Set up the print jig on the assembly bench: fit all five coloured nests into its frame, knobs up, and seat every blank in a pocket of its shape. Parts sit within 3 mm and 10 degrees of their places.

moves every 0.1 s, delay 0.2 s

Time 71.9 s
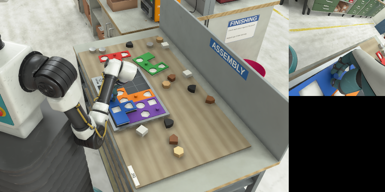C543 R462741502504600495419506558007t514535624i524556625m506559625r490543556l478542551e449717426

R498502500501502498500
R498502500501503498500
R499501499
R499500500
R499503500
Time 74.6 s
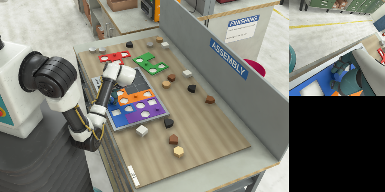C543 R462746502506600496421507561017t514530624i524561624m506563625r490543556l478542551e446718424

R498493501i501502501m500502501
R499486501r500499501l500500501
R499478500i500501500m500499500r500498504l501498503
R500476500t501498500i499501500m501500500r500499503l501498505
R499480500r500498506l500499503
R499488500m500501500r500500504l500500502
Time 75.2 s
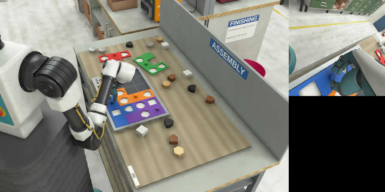C543 R462740502506600496421507561019t514530624i524564625m506565625r490542558l478540553e447718425

Ri500501500r500500504l500500502
Rr500500502
Rr500500502l500500502
Rr500500502
Rr500500502l501500502
Rr500499501 B503504498
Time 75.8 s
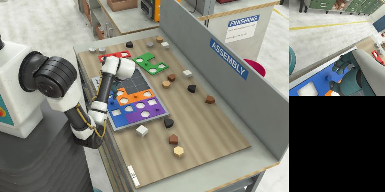C543 R462736502506600496421507561022t515528624i523565625m506566625r490541564l478540558e448717427

B507511495
B513519491
B519526487
B524533483
B528540480
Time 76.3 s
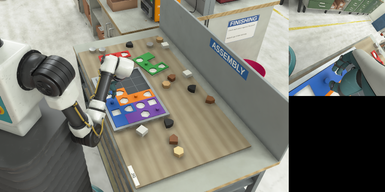C543 R460736505506600496422507563022t515528624i523565625m506566625r490540566l479540559e445717430

B532545478
B536549476
B539552474
B540555472
B541556472
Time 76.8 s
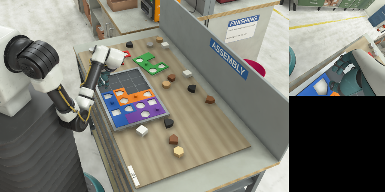C543 R450736523506600496427507568022t515528624i523565625m506566625r490540566l479540559e430717449

B542557472
B542556472
B540555472
B538552474
B535549476
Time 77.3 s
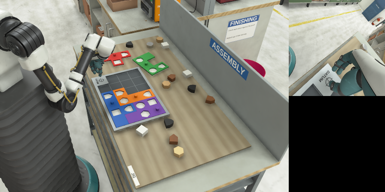C543 R440736549505600495435507576022t515528624i523565625m506566625r490540566l479540559e413717475

B531543479
B528538481
B523531484
B518525487
B512517491
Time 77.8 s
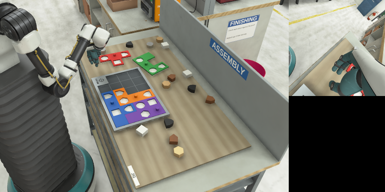C543 R433736569505600494441507581022t515528624i523565625m506566625r490540566l479540559e400717499

B507510495
hold
hold
hold
hold
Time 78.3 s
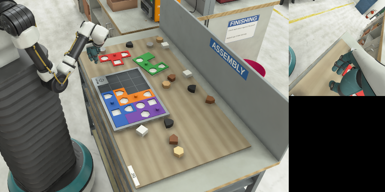C543 R432736574505600494443507582022t515528624i523565625m506566625r490540566l479540559e397717507

hold
hold
hold
hold
hold
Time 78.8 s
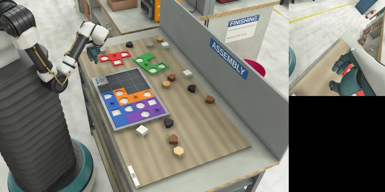C543 R432736574505600494443507582022t515528624i523565625m506566625r490540566l479540559e396717507

R502499504500498500500
R506499510500496500500
R513498521501493501500
R520498529501490502500
R527498537501486502500
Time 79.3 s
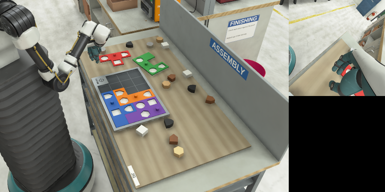C543 R434736576505600495440507580022t515528624i523565625m506566625r490540566l479540559e398717509

R531499541501484502500
R531500543502484502500
R529502541502485502500
R525507535502487501500
R521512529502489501500
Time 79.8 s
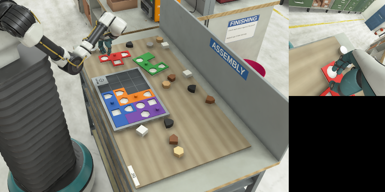C543 R448736595501600498423502563022t515528624i523565625m506566625r490540566l479540559e412707529

R514512519502492500500
R507508510501495500500
R502504504
R499501501
hold
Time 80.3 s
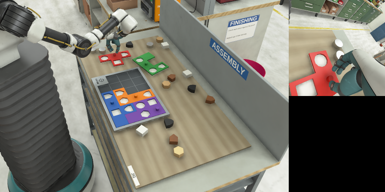C543 R457741607499600500414500551022t515528624i523565625m506566625r490540566l479540559e422693544

hold
hold
R499501500
R499504500
R499509500
R499512499t500505500i500496500m500495500
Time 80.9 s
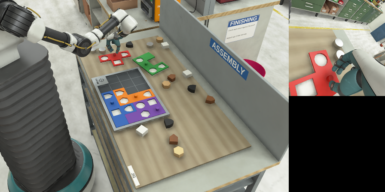C543 R457742607500600500414500551022t515528624i523565625m506566625r490540566l479540559e422692544

R498511499
R498507499t500505500i500496500m500495500
Rt500504500i500496500m500495500
R499500500t500504500i500496500m500495500
Rt500499500i500496500m500497500
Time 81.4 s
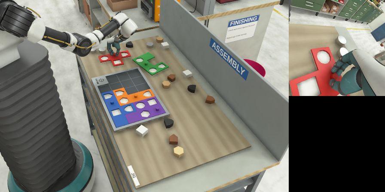C543 R457748607500600500414500551014t515532624i523561625m506561625r490540566l479540559e422692545

Rt500503499i500499500m500498499
Rt500510497i499497499m500496498r500500498l500500499
Rt501517494i499494497m500493496r500500497l500500497
Rt501518494i499493497m500492496r500500497
Ri499492497r500500497l501500498
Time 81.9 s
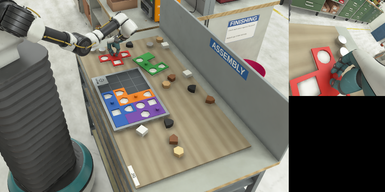C543 R457748607500600500414500551009t515534624i524559625m506558625r490540565l479540559e422691545

Rr500500497l501501498
Rr500500497l501501498
Rr500500497l500500498
R498497499r500500497l500500498
R498492499
R498483500r500501498l500501498
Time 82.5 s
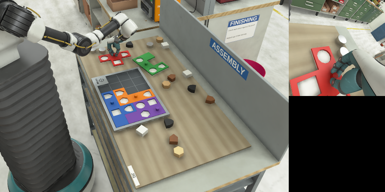C543 R457748607500600500414500551008t516535624i524558625m507558625r490540560l479540554e422691545

R499473500
R499467498500502500500
R499465495500505500500r499501499l500501499
R500470490500512500500
R501479484500520500500
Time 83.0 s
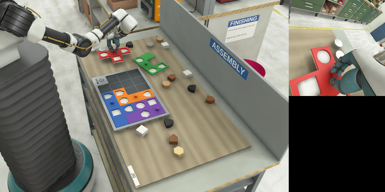C543 R457739607500600500414500552008t515535624i524558625m507558625r490541557l478541552e422692544

R501489477500528500500t502516494r500502499
R501495473500533500500
R501497471500536500500
R502497471500538500500
R502498471500538500500
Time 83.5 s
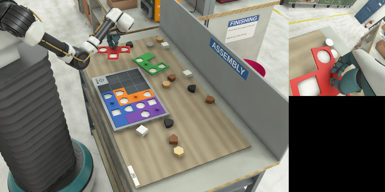C543 R458731598500600500439500579007t516536624i524558625m507558625r490543556l478542551e420703528

R502499471500538500500
R502498471500537500500
R502498471500538500500
R502498471500538500500
R501499471500538500500
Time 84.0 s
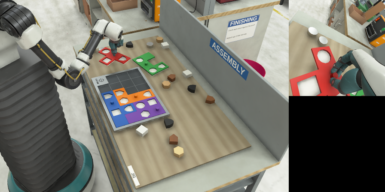C543 R459731583500600500499500600007t516536624i524558625m507558625r490543556l478542551e412713506

R502499471499538500500
R502499471499538500500
R502499472499538500500
R502499471500538500500
R503499471500538501500
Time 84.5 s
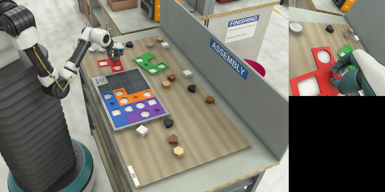C543 R461731569500600501560499580007t516536624i524558625m507558625r490543556l478542551e399717496

R503499471499538501500
R503499472499537500500
R502500472499538500500
R502500472499538501500
R502500472499538501500
